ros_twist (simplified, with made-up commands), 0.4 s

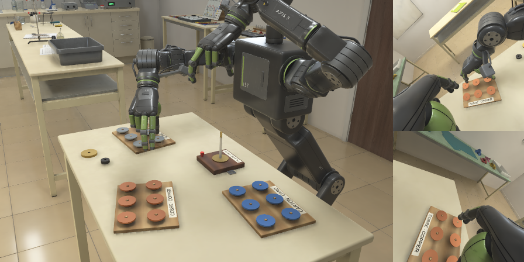R 565 180 176, -1 7 -100, 53 85 5, 96, tips 15 -12 123, 23 106 124, 6 106 125, -10 40 67, -21 39 60. L 408 228 347, 0 0 -100, -100 0 0, 96, tips 15 12 123, 23 -106 124, 6 -106 125, -10 -40 66, -22 -39 60. Base. Camera 907 1089 605, -43 -81 -39, -89 46 0

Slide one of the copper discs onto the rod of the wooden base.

right_twist: {linear: {x: 0.011, y: -0.014, z: -0.007}, angular: {x: -0.10, y: -0.06, z: 0.04}}
right_gripper: {position: 0.096}
right_thumb: {thumb_x: 0.000, thumb_y: 0.000, thumb_z: 0.000}
right_index: {index_x: 0.000, index_y: 0.000, index_z: 0.000}
right_middle: {middle_x: 0.000, middle_y: 0.000, middle_z: 0.000}
right_ring: {ring_x: 0.000, ring_y: 0.000, ring_z: 0.000}
right_little: {little_x: 0.000, little_y: 0.000, little_z: 0.000}
left_twist: {linear: {x: 0.000, y: 0.000, z: 0.000}, angular: {x: 0.00, y: 0.00, z: 0.00}}
left_gripper: {position: 0.096}
left_thumb: {thumb_x: 0.000, thumb_y: 0.000, thumb_z: 0.000}
left_index: {index_x: 0.000, index_y: 0.000, index_z: 0.000}
left_middle: {middle_x: 0.000, middle_y: 0.000, middle_z: 0.000}
left_ring: {ring_x: 0.000, ring_y: 0.000, ring_z: 0.000}
left_little: {little_x: 0.000, little_y: 0.000, little_z: 0.000}
cmd_vel: {linear: {x: 0.000, y: 0.000}, angular: {z: 0.000}}
